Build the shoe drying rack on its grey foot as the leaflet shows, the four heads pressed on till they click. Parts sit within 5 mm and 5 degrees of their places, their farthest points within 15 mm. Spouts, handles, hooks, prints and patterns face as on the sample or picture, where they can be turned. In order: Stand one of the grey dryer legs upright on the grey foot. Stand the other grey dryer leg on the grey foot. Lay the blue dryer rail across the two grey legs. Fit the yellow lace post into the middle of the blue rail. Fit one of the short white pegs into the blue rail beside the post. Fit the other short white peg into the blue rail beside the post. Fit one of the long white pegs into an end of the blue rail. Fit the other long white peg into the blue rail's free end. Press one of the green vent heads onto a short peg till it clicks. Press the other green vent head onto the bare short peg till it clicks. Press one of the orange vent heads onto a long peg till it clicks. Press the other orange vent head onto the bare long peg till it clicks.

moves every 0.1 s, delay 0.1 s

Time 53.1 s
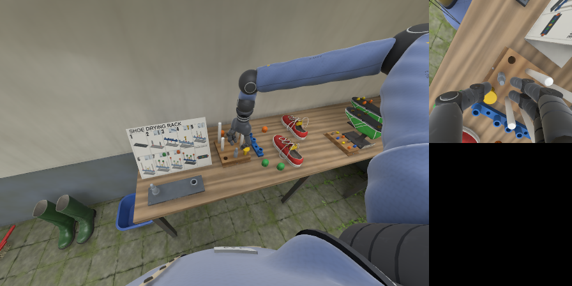C548 R534655382500600499429500570036t500470676i515528678m485528678e630531355 E490547

R500499499501500499500
hold
hold
R498507499
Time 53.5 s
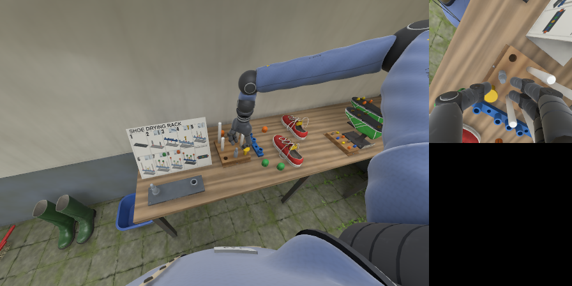C548 R534655382500600500429500570036t500470676i515528678m485528678e630530355 E490547

R498516500
R498524500
R498528499
R499527498e498517504
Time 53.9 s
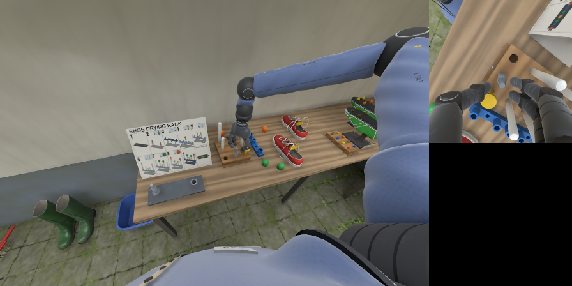C548 R533665383500600500429500570036t500470676i515528678m485528678e628536358 E490547

R500523499t500504500i500496500m500496500e498514503
R499517499i500495500m500495500e499511502
R499513498t500504500i500495500m500495500
Rt500504500i500495500m500495500
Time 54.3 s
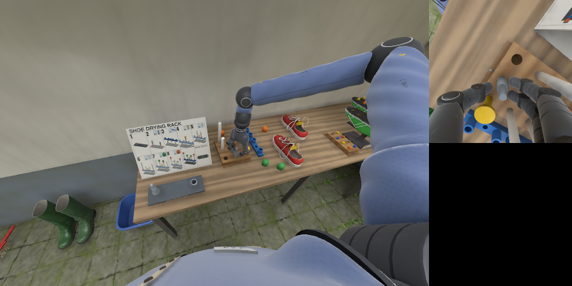C548 R533674383500600500429500570028t500474676i515524678m485524678e627540359 E490547

R500500499t500504500i500495500m500495500
Rt500504500i500495500m500495500
Rt500504500i500495500m500495500
Rt500504500i500495500m500495500
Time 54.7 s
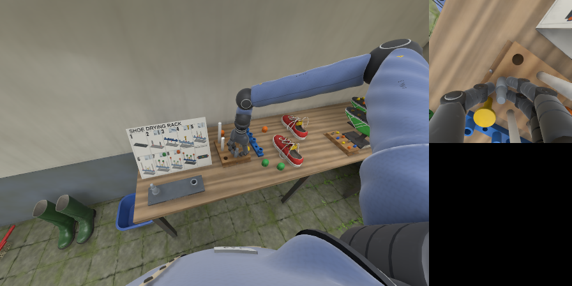C548 R534674383500600500429500570018t500478676i515519678m485519678e627541359 E490547

Rt500504500i500498500m500495500
Rt500501500m500499500
R499499499t500516493i500487494m500488494
Rt500531483i500474488m500476488
Rt500536479i500470485m500472485
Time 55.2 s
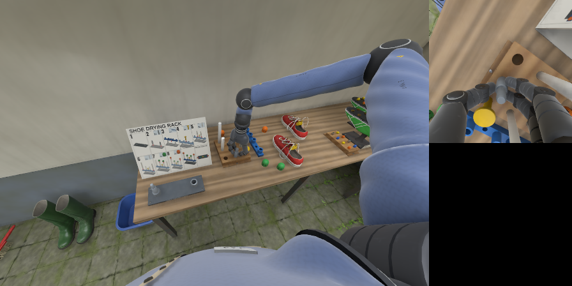C548 R534674383500600500429500570012t500482675i515517678m485515677e627541359 E490547

R499497499t500534481m500474487
R499488499i500470486
R499479499
R498472497
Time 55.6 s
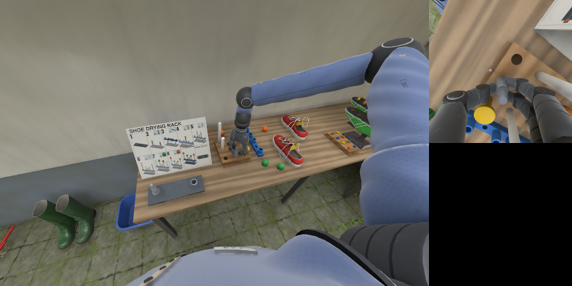C548 R533670383500600500429500570011t500483675i515517678m485515677e628539358 E490547

R495469495500499500500t500534480i500469484m500472486e503484496
R485472489500497500500e495485501
R475477481500496500500e484489507
R466484474500496500500e478491511
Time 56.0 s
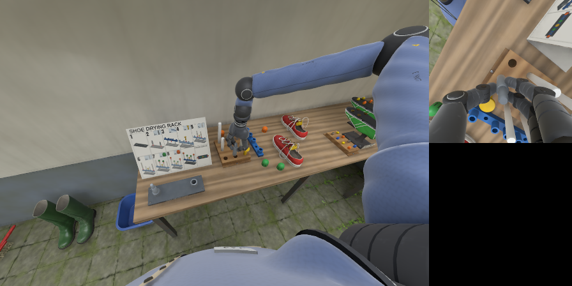C548 R528659378500600501426499568011t500483675i515517677m485515677e625533359 E490547

R460487471500495500500e470494515
R457491468500495500500e465497517
R457494467500495500500t500536479i500467483m500471485e464497517
R458496467500495501500e463498515
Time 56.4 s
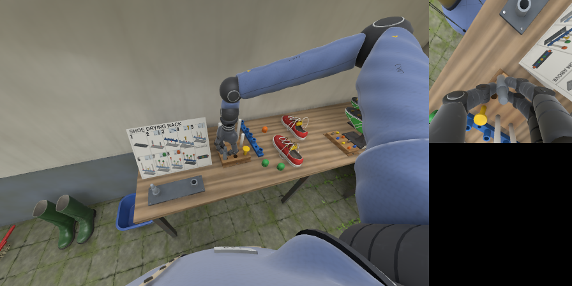C548 R511655365500600501422499562011t500483675i515517677m485515677e610529366 E490547

R458497468500495501500e461500515
R457499468499495501500e458502515
R457500468499496501500
R457501467500496501500t500537478i500465482m500469485
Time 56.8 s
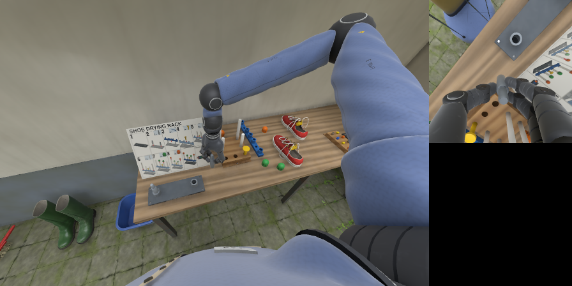C548 R493655352499600501418498557010t500483675i515517677m485515677e590529373 E490547

R458503467500495501500
R462505471500495500500e454505509
R467507475500496500500
R476508481500497501500
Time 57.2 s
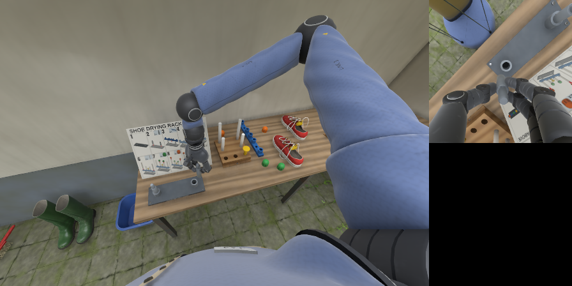C548 R477657340499600501414498551010t500483675i515517677m485514677e569531377 E490547

R485509488500498501500
R494505494
R498501497
hold
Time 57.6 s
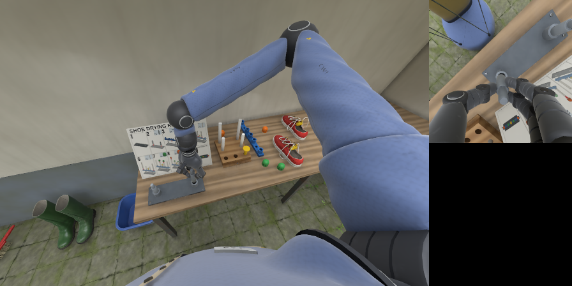C548 R473660337498600501413498550010t500483675i515517677m485514677e564534378 E490547

R499499499
hold
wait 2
R500499500
hold
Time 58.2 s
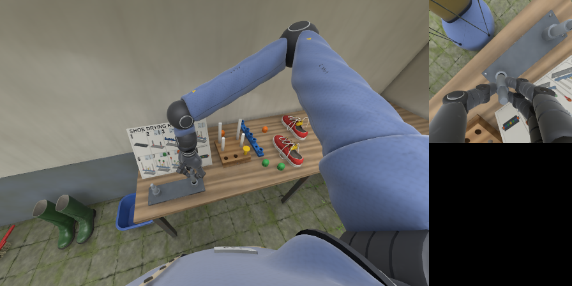C548 R473660337498600501413498550010t500483675i515517677m485514677e564534378 E490547

hold
hold
R499505500501500500500
R499511500502500500500
R499512500
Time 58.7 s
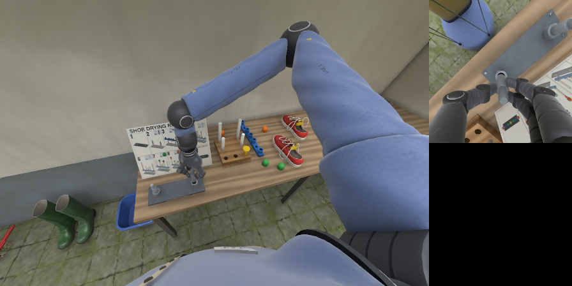C548 R473662338498600502413497550010t500483675i515517677m485514677e564536378 E490547

R499510499
R499509499
R499508499
R500505499
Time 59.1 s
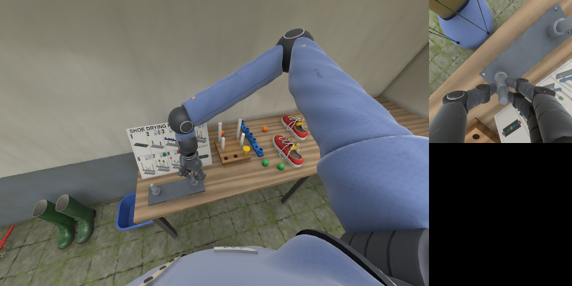C548 R473667338498600503413497550010t500483675i515517677m485514677e563539379 E490547

Re502501500
hold
hold
R499507499
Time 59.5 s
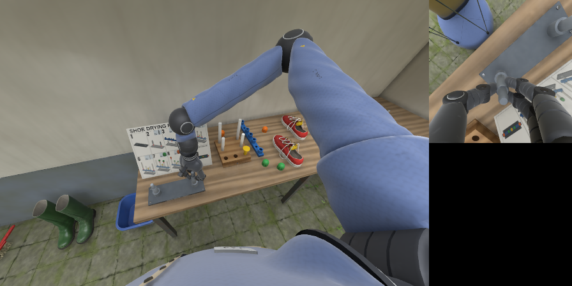C548 R473667338498600503413497550010t500483675i515517677m485514677e563538379 E490547

R499513499
R500515499
R500516499
R500515499
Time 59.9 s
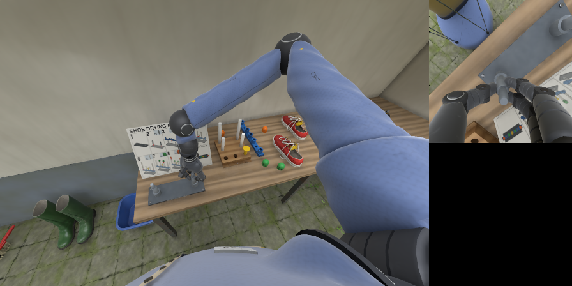C548 R473670338498600503413497550010t500483674i515517677m485514677e563542380 E490547

R499513499
hold
R500506499
Rt500538477i500467483m500469484
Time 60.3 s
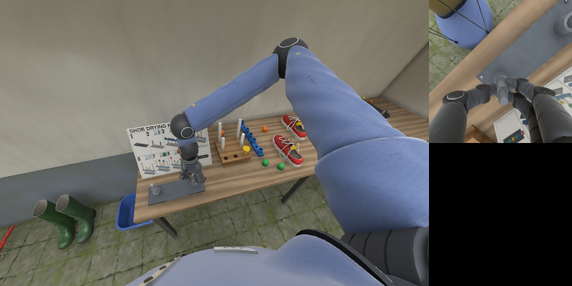C548 R473673338498600503413496550010t500483674i515517677m485514677e562544380 E490547

hold
R500505499t500529484i500474488m500476488
R499502499t500510496i500491497m500491497
R499499499t500499500i500501500m500501500
Rt500498500i500502500m500502500
R500498499t500497500i500503500m500503500
R499489498t500497500i500503500m500504500
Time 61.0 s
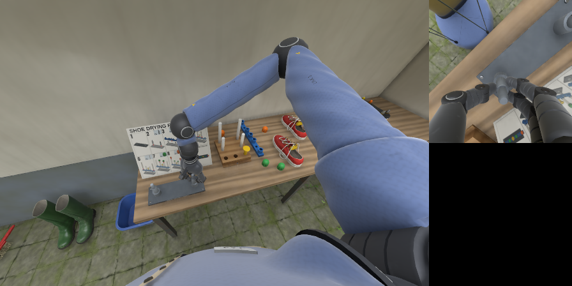C548 R473673338498600503413497550015t500480675i515520678m485516677e562544379 E490547

R499477498t500495500i500505499m500508500e503481498
R500464499t500486501i500513500m500518500e506471496
R502457500500499500500t500486501i500514500m500518500e513469495
R511456504500496500500m500512501e525469493
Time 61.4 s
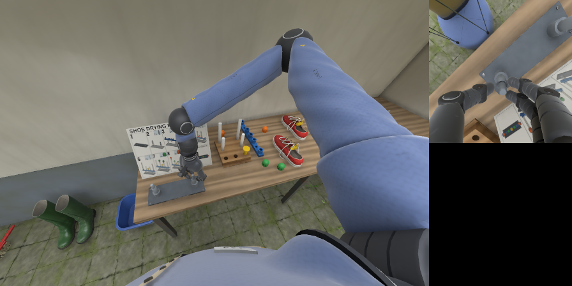C548 R473662338498600503413496549034t500471675i515528678m485528677e565533378 E490547

R520457510500494499500t500495501i500505500e536466491
R529460515500493499500
R534463518500492499500
R538467521499492499500m500499500
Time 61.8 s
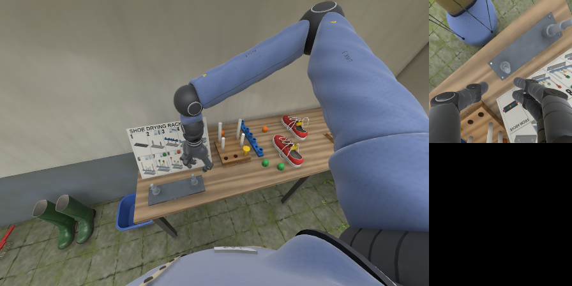C548 R483644343497600503409496541050t500464676i515535678m485536678e583519373 E490547

R540470522499492499500e557482480
R540471524500492499500e555484478
R539473525500492499500e552488477
R540476527500492499500e549490475
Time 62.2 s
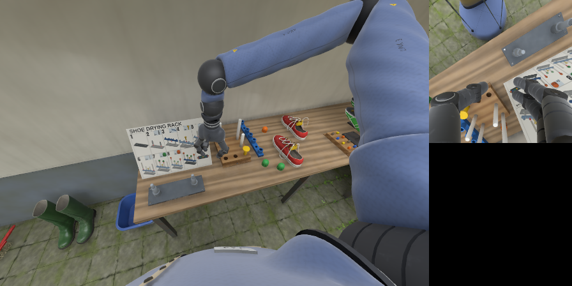C548 R500632353497600502405497530050t500463676i515535678m485536678e606513363 E490547

R540477529500492498500
R540479531500492498500
R539481533500492499500e538496477
R538484534500492499500e530481474
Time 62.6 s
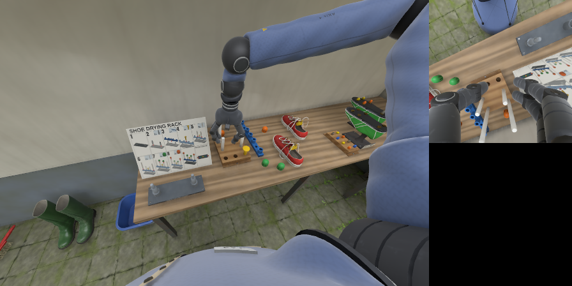C548 R518623367498600501402498518050t500463676i515535678m485535678e625509353 E490547

R537486535501491499500e521468472
R536488537501491499500e518478477
R535491539501492499500e517495485
R535497542501492498500e514505492
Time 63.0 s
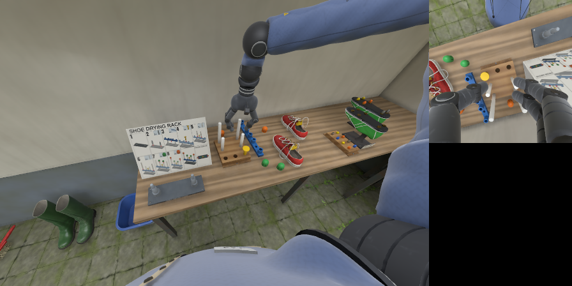C548 R534618383498600501400498505050t500463676i515535678m485535678e633501343 E490547

R534500543501491498500e509508497
R531505543500491499500e506508500
R528511543500492499500e501509504
R526517542501492499500e499514508
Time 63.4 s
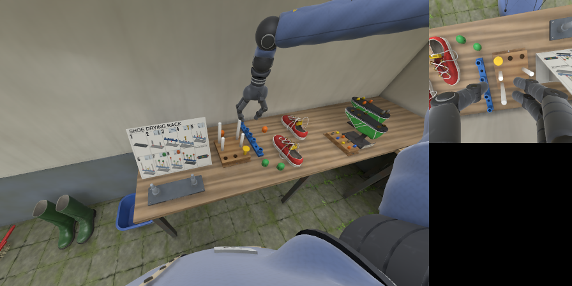C548 R548619401498600500400498492050t500463676i515535678m485535678e635503343 E490547

R523523540501492499500e498522512
R520531537501493499500
R517538533502493499500
R514543528502494499500
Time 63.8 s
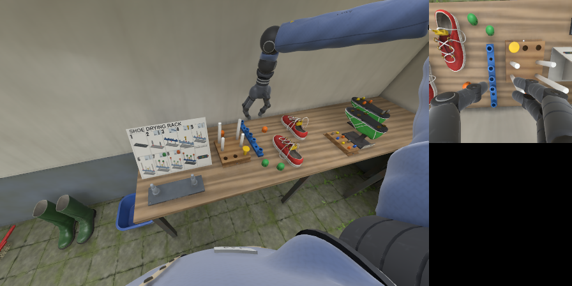C548 R559631419499600499402499480050t500463676i515535678m485535678e633512348 E490547

R511547522501495499500e490525516
R507550517501496499500e489526516
R504552512502497500500
R502550507e500542511
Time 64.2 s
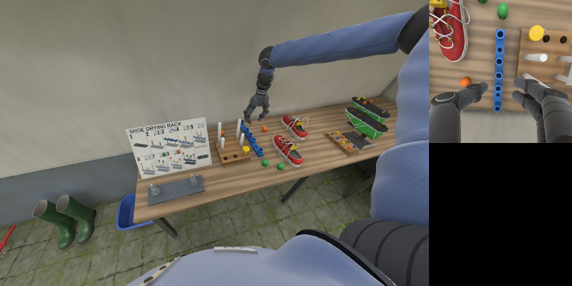C548 R564651428500600499404500473050t500463676i515535678m485535678e629522354 E490547

R501545503501499500500e501541509
R500535500
R498523500
R498510499
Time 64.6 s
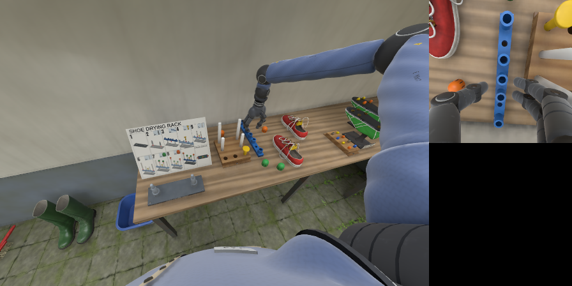C548 R565669430500600499404500472050t500463676i515535678m485535678e629534356 E490547

hold
R499499498
hold
R499499499
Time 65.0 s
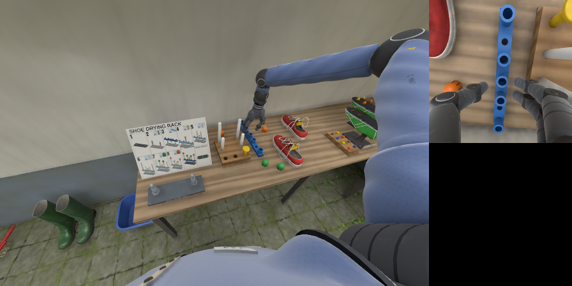C548 R565671430500600500404500472050t500463676i515535678m485535678e629535357 E490547

hold
hold
R498497499
hold
hold
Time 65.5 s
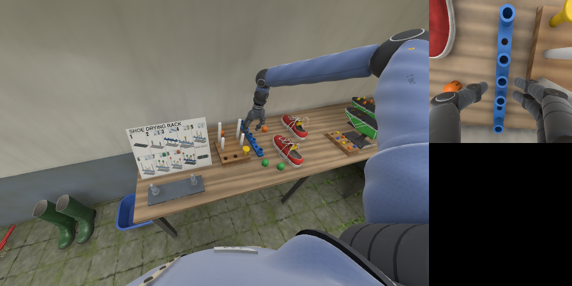C548 R564671430500600500404500472050t500463676i515535678m485535678e629535357 E490547

hold
R499506498
R499514498500501500500
R499521499
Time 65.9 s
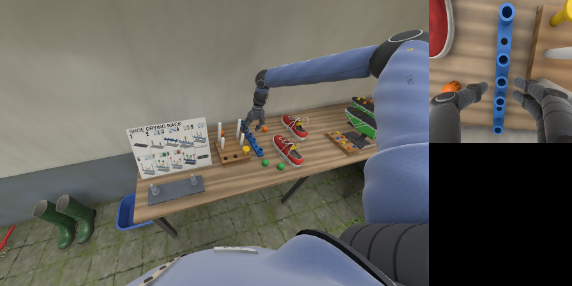C548 R564674430500600500404500472050t500463676i515535678m485535678e628537358 E490547

R499524499e493514506
R499524499
R499520498t500504500i500496500m500495500
R499514498t500505500
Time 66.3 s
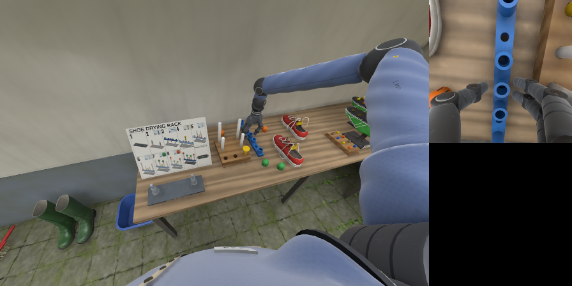C548 R564684430500600500404500473048t500464676i515535678m485535678e626542359 E490547

R499509499i500495500m500495500e501516501
R499504499t500505500i500496500m500495500
Rt500505500i500496500m500495500
Ri500496500m500495500
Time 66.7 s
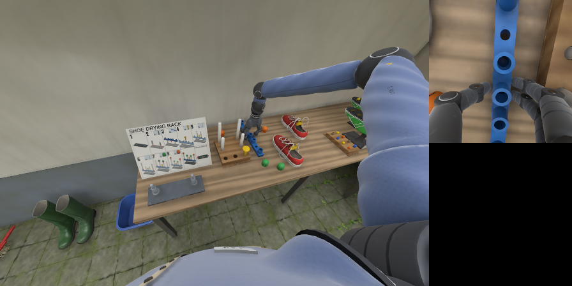C548 R564687430500600500404500472036t500470676i515530678m485529678e627546359 E490547

Rt500505500i500496500m500501500
Rt500499500i500496500
Rt500507498i500495499m500493498
R499499499t500524490i500482494m500479493
Rt500539480i500471488m500467487
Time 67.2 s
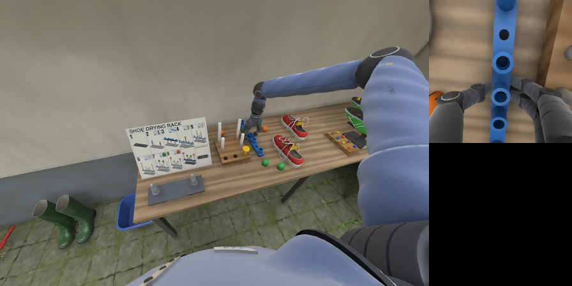C548 R564687430500600500404500473031t500473676i515526678m485526678e627546359 E490547

R499496499t500543476i500467485m500466485
R499487499t500542477m500465485
R499476499t500541478i500466485
R500462499t500540478
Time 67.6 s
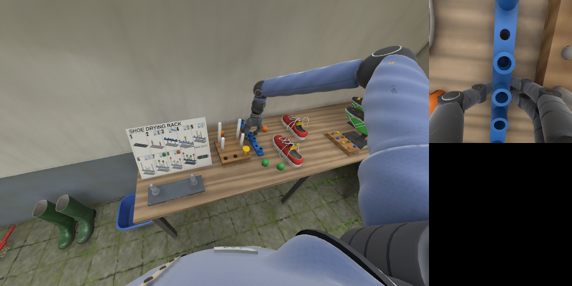C548 R564683430500600500404500473029t500475675i515526677m485526678e628543358 E490547

R499452499e505477494
R499446499e504475494
R498443498e504474493
R498442498e503474493
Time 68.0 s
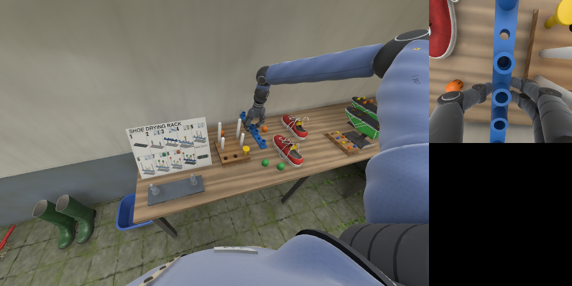C548 R564662430499600501404500472029t500475675i515526677m485526678e631532355 E490547

R496443497500498500500e500474494
R492443494499496499500e499474494
R489444490499494499500e497474495
R483447486499491500500e496474495
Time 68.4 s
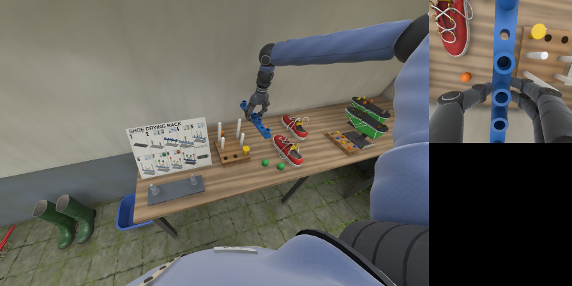C548 R561638428500600501405500467029t500475675i515526677m485526678e632520351 E490547

R478450482500489500500e495475495
R472455477499488500500e489470496
R468461473499487499500e484464496
R463468469499485499500e484470498
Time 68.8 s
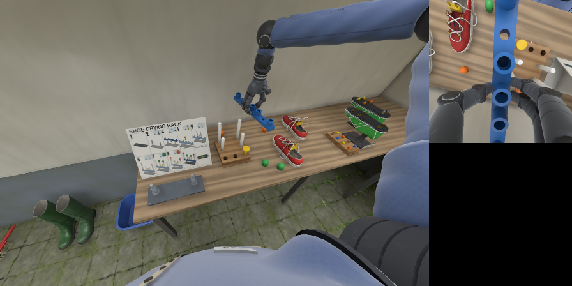C548 R551620419500600501413500451029t500475675i515526677m485526678e629506348 E490547

R460475466499485500500e486481500
R458482465499485500500e485487503
R457488464499484500500e483490506
R456494464499484500500e482492508
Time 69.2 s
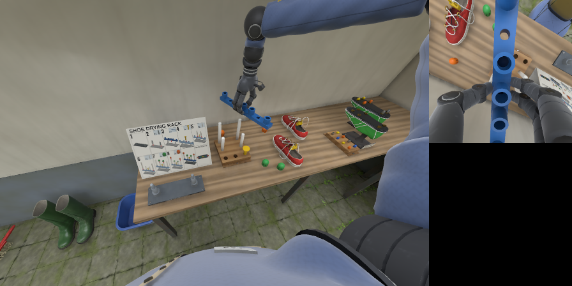C548 R534612405500600500426500433029t500475675i515526677m485526678e623498349 E490547

R455497463499485501500e480494509
R456501463499485501500e478496510
R457504463499485500500e477497511
R457507463499485500500e473500513
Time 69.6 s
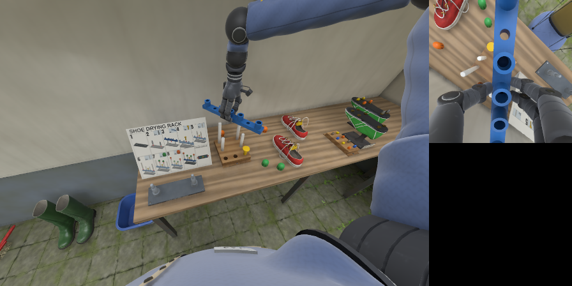C548 R516613389501600500443500418029t500475675i515526677m485526678e612495353 E490547

R456509463499485501500e472502514
R457511464499486501500e470503514
R458512464500486501500e468503514
R458514465500486501500e465505515
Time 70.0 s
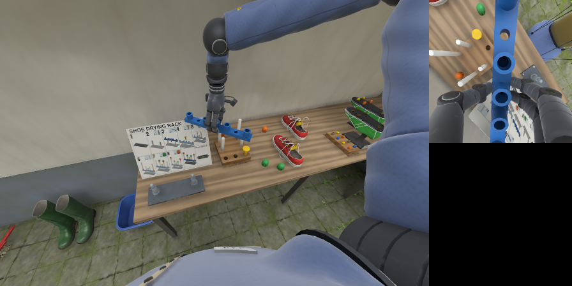C548 R498618374500600500462500407029t500475675i515526677m485526678e598494359 E490547

R459515465499486501500e463507515
R459517465499486500500e461509515
R460519465499486501500e459511514
R460520466499486501500e458512513
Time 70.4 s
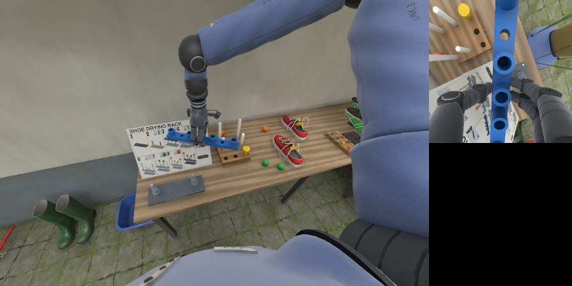C548 R481626360501600499482499402029t500475675i515526677m485526678e579497365 E490547

R461521466500486501500e456513512
R461523466500486501500e454515511
R461523467500486501500t500540480e453517510
R463525468500486500500e451519508
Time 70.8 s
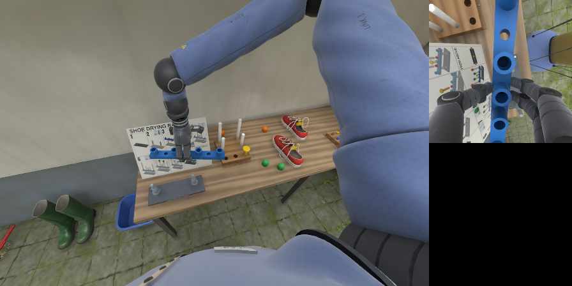C548 R464636346500600499503499400029t500475675i515526677m485526678e558502370 E490547

R464527469500486501500e453520506
R468528472499487501500e458522505
R473526477499488501500e465522504
R482523484500492501500e473519502
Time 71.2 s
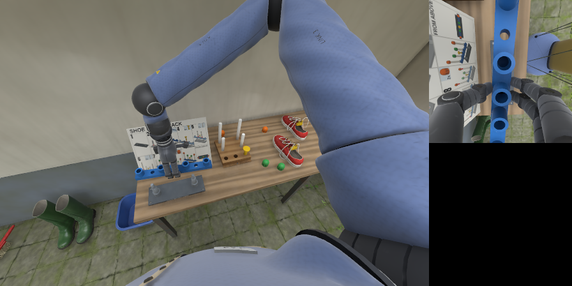C548 R451649334501600498523498403029t500475675i515526677m485526678e538510372 E490547

R489517490500496501500
R495508495
R499502498
hold
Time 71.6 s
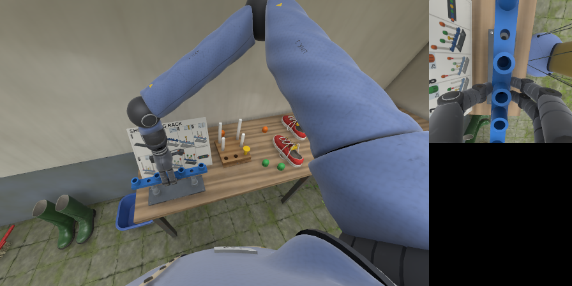C548 R448654332500600498527498404029t500475675i515526677m485526678e534514372 E490547

hold
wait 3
R500499498
hold
hold
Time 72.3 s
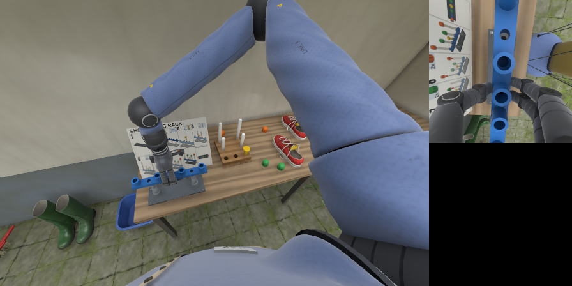C548 R449654332500600498526498404029t500475675i515526677m485526678e534514372 E490547

hold
R500504499500499499500
R500510499499499499500
R500511498
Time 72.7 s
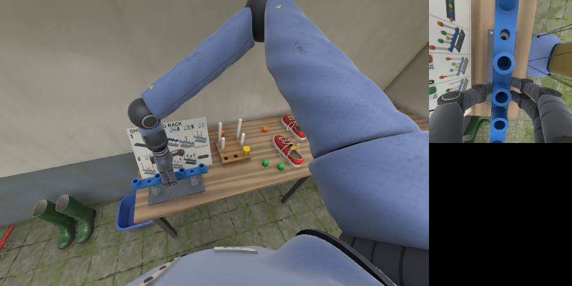C548 R449656332501600497527497404029t500475675i515526677m485526678e533516373 E490547

R500508499
R499507499
R499508499
hold
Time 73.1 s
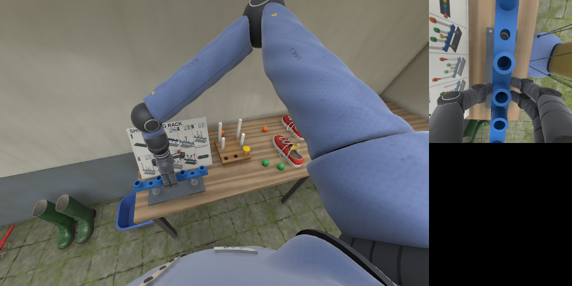C548 R449660332501600497527497404029t500475675i515526677m485526678e533519373 E490547

hold
hold
R500506498
R500512498
